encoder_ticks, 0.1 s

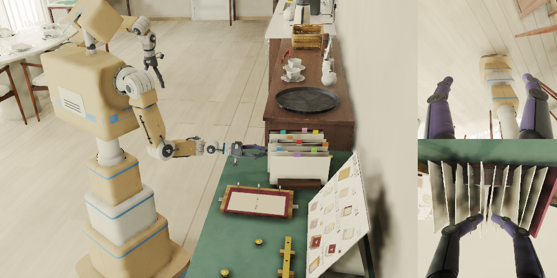R joints 3 6 2 75 50 -2 -76, 432 -569 108, 59 -80 -10, 80 60 0, 13, tips 0 -15 146, 0 14 147. L joints 116 8 -103 89 -82 25 -100, 394 111 304, 0 0 -100, 0 -100 0, 126, tips 0 75 146, 0 -74 147. Torso joints 584. Base. Camera -790 -1430 1007, 63 61 -48, 68 -73 -6
2079,2112,2072,2896,2612,2030,1179,13,0,-15,146,0,14,147,3367,2137,879,3056,1119,2337,908,126,0,75,146,0,-74,147,584,0,0,2048

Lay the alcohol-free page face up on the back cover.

2078,2113,2072,2903,2611,2020,1174,13,0,-15,146,0,14,147,3367,2136,878,3054,1119,2338,906,126,0,75,146,0,-74,147,584,0,0,2048
